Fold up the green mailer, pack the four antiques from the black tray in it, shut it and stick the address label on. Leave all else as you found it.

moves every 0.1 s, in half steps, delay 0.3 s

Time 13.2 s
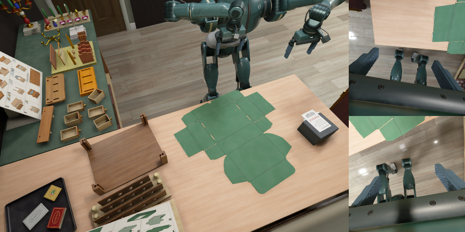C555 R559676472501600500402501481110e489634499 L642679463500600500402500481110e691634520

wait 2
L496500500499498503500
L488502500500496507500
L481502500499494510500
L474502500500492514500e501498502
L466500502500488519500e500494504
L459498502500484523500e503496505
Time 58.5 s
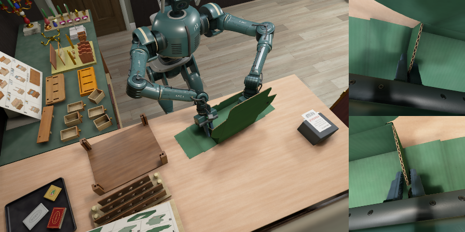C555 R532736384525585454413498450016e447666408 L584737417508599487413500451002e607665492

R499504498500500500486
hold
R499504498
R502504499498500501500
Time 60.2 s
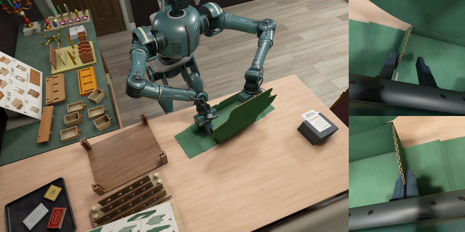C555 R532736384526585454413500450002e447667408 L579728412504596472415489449049e608662494

L492504432481498488500
L506504449486498492500
L509506469491498496500
L510504482
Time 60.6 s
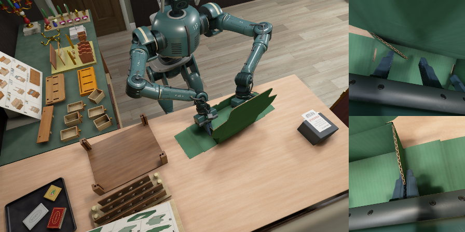C555 R532736384526585454413500450002e447667408 L572728398511590457415487449052e601663486

L505502497500502500497
L502500541511504507500e521488522
L499494585527504516493e538478545
Re507504500 L506470596531506523500
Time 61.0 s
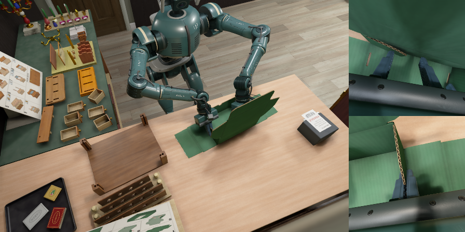C555 R533736384525585453412499452002e448667408 L573728394513588454415486449050e600664485

L514446586530506526483
L520448592527506523500
L520464610523506521476
L515478621517506520500
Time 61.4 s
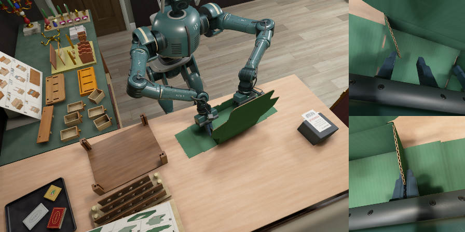C555 R533736384525585453413499451002e448666408 L574722411499596471415484449034e607659495

L508488625513504518483
L493498627511504517500e538508599
L481514620508504516500e530510597
L485554581
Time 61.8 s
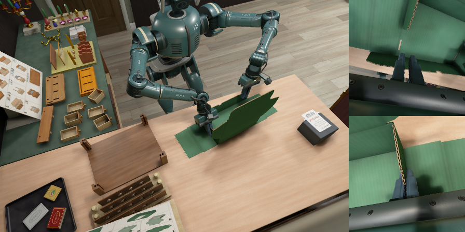C555 R533736384525585453413499451002e448666408 L577716432486597482416479450005e615658508

L498588534
L527570490500500507500
L553528464496500512500
L554502440494500513500
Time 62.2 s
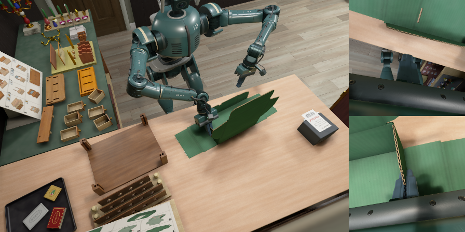C555 R533736384526585453413499451002e448666408 L575725452478597486417474451000e622664526

L537500427493500511500e492504460
L510500418493500511500e486502445
L487498416492500510500e483508440
L460498426492500510500
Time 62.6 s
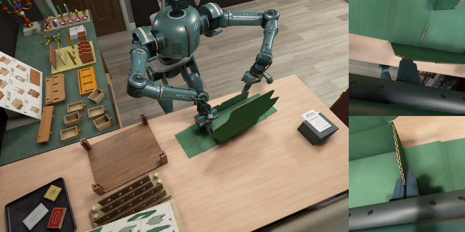C555 R533736384526585453413499451002e448666408 L584728442469594482420465452000e622667523

L438498442492500510500
L423500468493500511500
L418502490493500511500
L426504511495500508500e499500498
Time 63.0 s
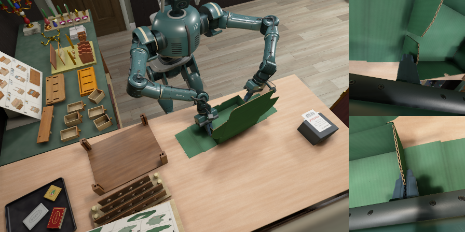C555 R533736384526585453413499451002e448666408 L579728428463590478422457454000e619669514

L440504521496500505500e502496503
Re502514499 L462504522e503494508
L477506519501500502500
L489506512
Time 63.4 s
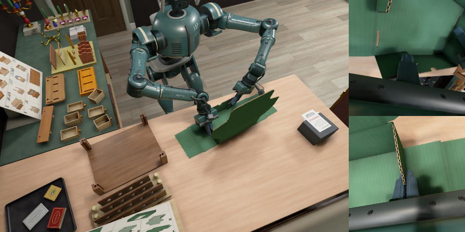C555 R533736384526585454413499451002e448666408 L563728428458587475425451456000e617670509

L500504504
R493524493 L537502484
L579498464
L598484453500500504500
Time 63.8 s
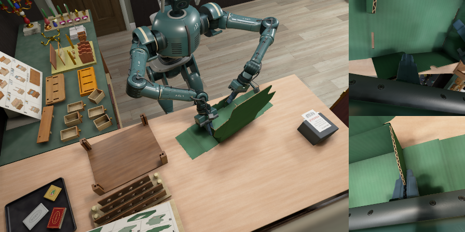C555 R534736385528585455415500447002e447666408 L559728430458587473426450456000e618669511

L594470462497500507500
L593468494495500508500
L596478529495500508500e521500553
L599490549497500507500e522500564
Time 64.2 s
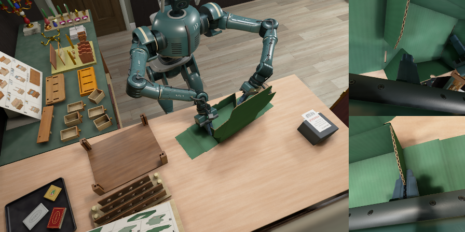C555 R533736385528585455415500448002e447666408 L577724422455585473427447457000e618671511

L599498551498500504500e517504560
L598508554e513508551
L596516555e510508546
L596520555e507508538
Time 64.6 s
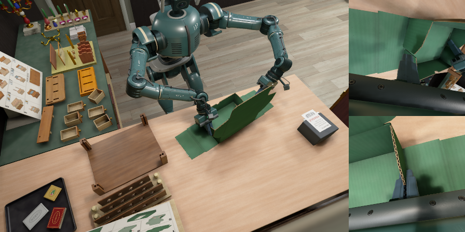C555 R533736385528585455415500448002e447666408 L597721431451582470429443458000e622672522

L590522552e505506535
L556514533
L521506511
L501502497
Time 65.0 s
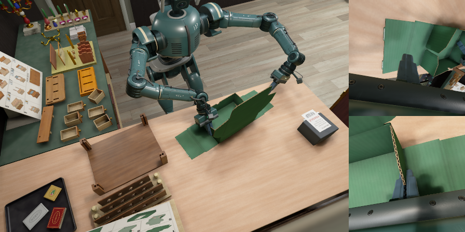C555 R533736385528585455415500448002e447666408 L614724441451582470430442459000e623673529

hold
hold
hold
L500504496
L501504494
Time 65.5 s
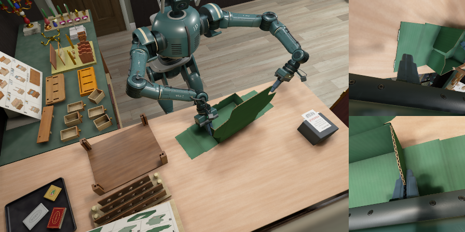C555 R533736385528585455415500448002e447667408 L619725444451582470429443458000e624674532

L501504494
hold
hold
hold
L470506467493492497500
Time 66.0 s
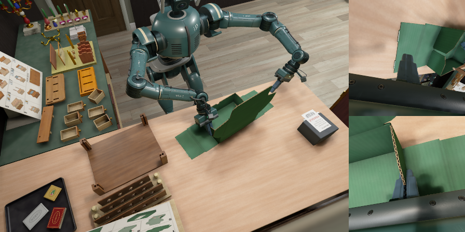C555 R533736385528585455415500448002e447667408 L619725444451582470429443459000e623674531

L438510435486484492500
L422512421482482490500
L425510422480482491500
L423510423480482491500e495496470
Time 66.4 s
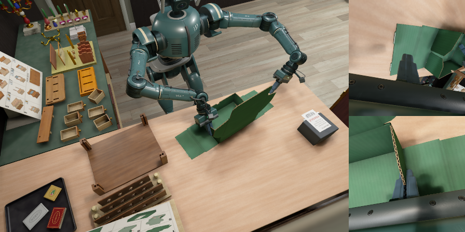C555 R533736385528585455415500448002e447667408 L613726437455582464430443457000e623675531

L421508427482482490500
L415504445484484486500
L411502459488488484500
L422500447492490484500
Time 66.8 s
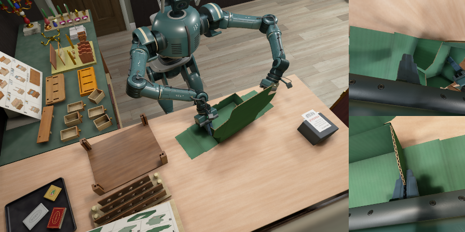C555 R533736385528585455415500448002e447666408 L596728422466579448432442456000e622674525

L440502427495490484500e472482418
L469504420496492486500e468488419
L490504428496494490500e470498434
L505504452498496494500e480500461
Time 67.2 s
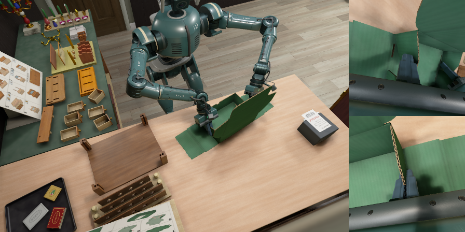C555 R533736385528585455415500448002e447666408 L580728411480578441429447454000e619671512

L507504481
L512500537504504507500
L520498584508508516500
L547502598511512521500
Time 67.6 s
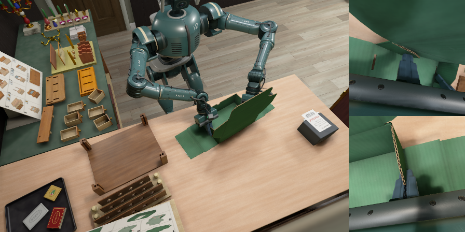C555 R533736384527585454414500450002e448666408 L579728401486578439427450453000e614670503

L575504585515516524500
L591500580516516521500
L593496583517516515500
L593494588517514513500e511496562
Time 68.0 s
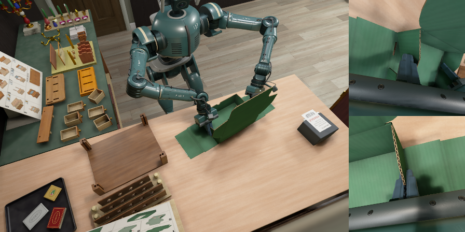C555 R533736384527585454414500449002e448666408 L588728419471579446431444455000e621673520

L591492589518514510500
L592492586518514510500
L586494581518514510500
L554498551511510507500
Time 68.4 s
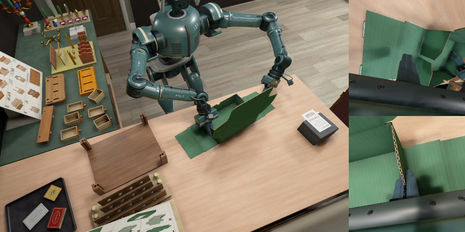C555 R533736384527585454414500449002e448666408 L607726437458581459431442456000e624673534

L519500519
hold
hold
R497524495503502493500 L507506484502502499500
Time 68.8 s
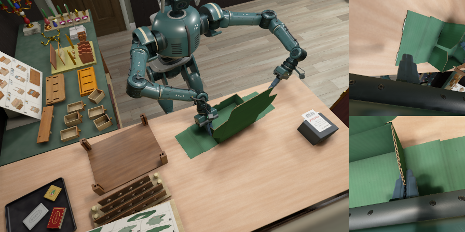C555 R533736384527585454414500449002e448666408 L619725448451582468431442456000e624674537

R495524496509502485500 L510506475500506500500
R495524496514502477500 L505506478
R495524496516500476500
R498524497514500477500
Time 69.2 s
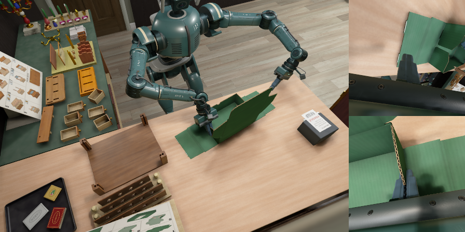C555 R533736384529585456414503450002e447667408 L620725446451582469430443457000e624674536

R498522497512502478500 L497502495
R499522498509502485500 L466502476
R499524498504502495500e497506499 L438502458e498492478
R502524499495500508500 L446500463e497492473
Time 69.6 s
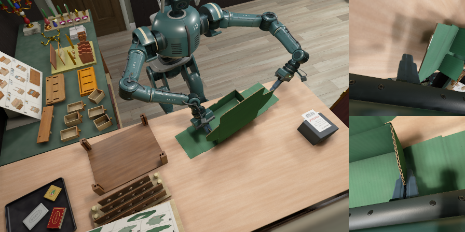C555 R532736384545582465416525451002e436671409 L620725444451582470430442458000e624674532

R502524499488500519500 L476498480
R502524499486502523500 L493498493
R502524499486502523500 L494498494
R502524499486502523500 L493494493
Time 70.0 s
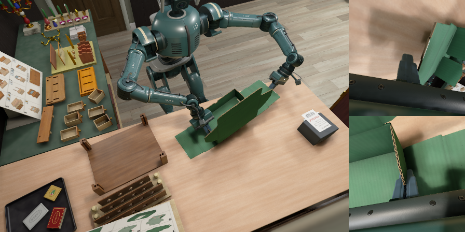C555 R532736384544582464416523451002e436670408 L610725439451582470430443458000e623673529

R501524497486502523500 L490492492502500499524
R499524498489502516500 L478478483504500495500
L462462474506500491535
L455462469
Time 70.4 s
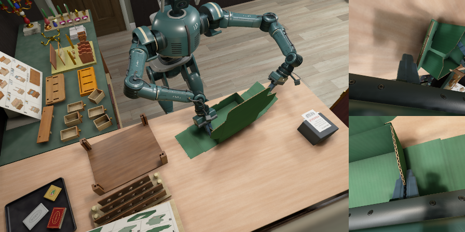C555 R533736384528585455414502450002e447667408 L609724438451582470430443458003e623673528

L456474471502500499531
L456488471
L454492468500500500527
L450500465498500501500e492494472
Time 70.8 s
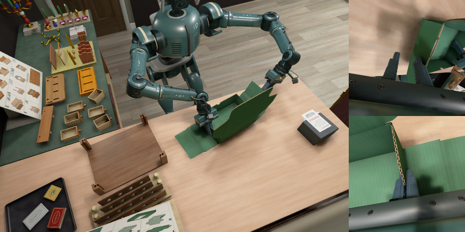C555 R533736384527585454414500449002e448666408 L600716433455585472427447456039e622669523

L446506463498500504523e491498470
L443508462499500506500e489500467
L443508462499500506500
L451514467498500501497
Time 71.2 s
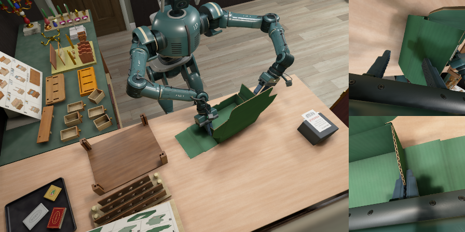C555 R533736384527585454414500449002e448666408 L590716426454584472428446457074e620668517

L462526474502500496487
L477536482511500484500
L488542489519500469491
L499538491517496456500
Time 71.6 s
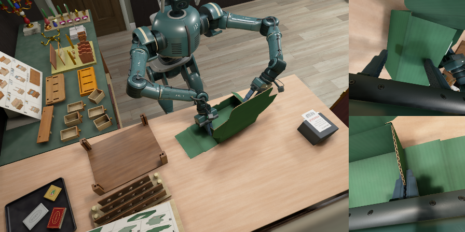C555 R533736384527585454414500449002e448667408 L580718420453584471428445457067e618669510

L506538491511494450493e472458459
L511534491502494451500
L512536490495494454492
L514536491489494457500
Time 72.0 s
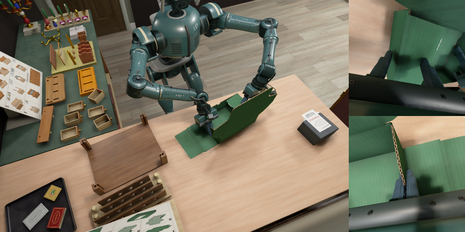C555 R533736384527585454414500450002e448667408 L578726419479596480418472451052e612663501

L515536490487496461489
L517530494481498467500
L517522494477500474490
L519512497480500484485
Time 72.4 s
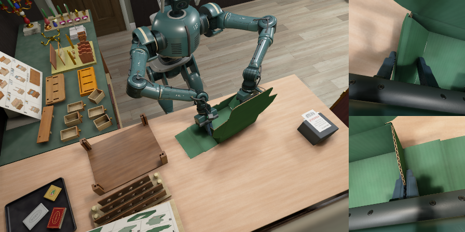C555 R533736384527585454414500450002e448667408 L581732417511596474415495448035e608659496

L519504497486500490473
L521500499
L517500501
L509498499
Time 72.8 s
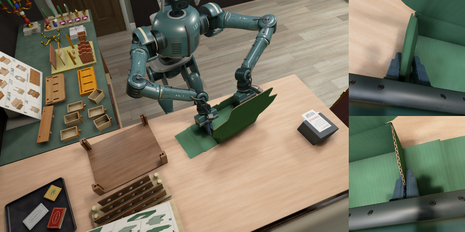C555 R533736384527585454413500450002e448667408 L584734417522589460414498449019e610658498

L508496497
L508494497
hold
hold
hold
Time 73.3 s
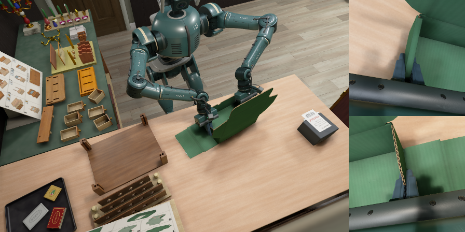C555 R533736384526585454413500450002e448667408 L585733417524588459414500449009e610658499

L503512498500498500508e497500495
L502526496e497508492
L502532496e496512490
L503538498501498502508
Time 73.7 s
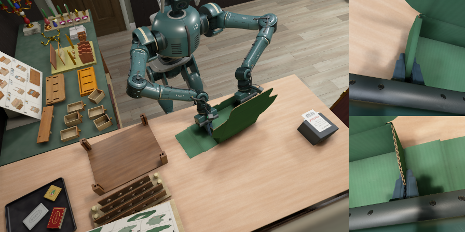C555 R533736384526585454413500450002e448667408 L585733417524588459414500449009e610658498

L504542500
L506534501
L506530501
L506528501502498499500
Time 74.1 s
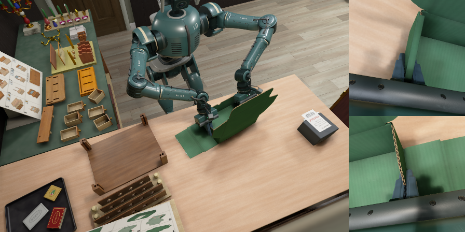C555 R533736384526585454413500450002e448667408 L585737417524588459414499449010e610659498

hold
hold
R501514497499498503514 L503526498502498499490
R503506498499498503524 L501526497
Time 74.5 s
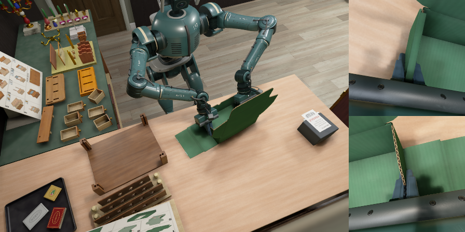C555 R533736384526585454413500450002e448667408 L585737417523588459414499449010e610660498

R505500497
R503490498500500500500
R496470500513500501500
R487452506528500504500
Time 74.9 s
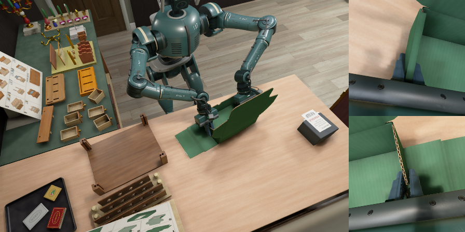C555 R533736385526585454414499450016e448667408 L585737417524588460414500449009e610660497

R484442508538498504500
R484442508542496502495
R477450500541496498500e469486503
R466464491539496494488
